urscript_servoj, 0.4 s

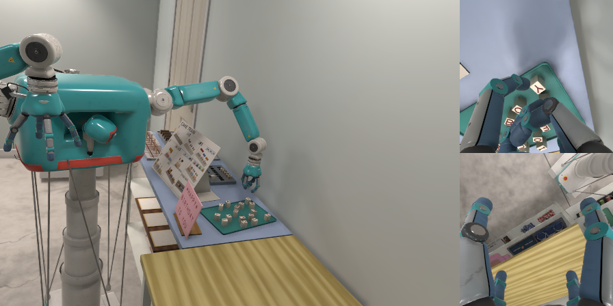R joints 91 52 -50 93 103 -116 -24, 442 -197 442, 0 0 -100, 0 100 0, 126, tips 0 -73 123, 72 0 123, 0 72 123, -72 0 123. L joints 28 107 -83 89 -61 38 78, 215 686 74, 0 0 -100, -20 98 0, 0, tips 0 -24 79, 20 0 123, 0 5 96, -20 0 123. Torso joints 538. Base. Camera 1288 -327 759, -73 59 -34, 58 80 15
servoj([1.5962, 0.9026, -0.8640, 1.6313, 1.8049, -2.0166, -0.4190]) # right
rq_move(0) # right
set_thumb([0.000, -0.073, 0.123]) # right
set_index([0.072, 0.000, 0.123]) # right
set_middle([0.000, 0.072, 0.123]) # right
set_ring([-0.072, 0.000, 0.123]) # right
servoj([0.4869, 1.8628, -1.4430, 1.5590, -1.0710, 0.6697, 1.3664]) # left
rq_move(255) # left
set_thumb([0.000, -0.024, 0.079]) # left
set_index([0.020, 0.000, 0.123]) # left
set_middle([0.000, 0.005, 0.096]) # left
set_ring([-0.020, 0.000, 0.123]) # left
set_torso([0.538])
set_base([0.000, 0.000, 0.0000])

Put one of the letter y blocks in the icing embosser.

servoj([0.4969, 1.7916, -1.4294, 1.5219, -1.1318, 0.6762, 1.3616]) # left
set_thumb([0.000, -0.024, 0.084]) # left
set_middle([0.000, 0.012, 0.085]) # left
set_base([0.000, 0.000, 0.0004])
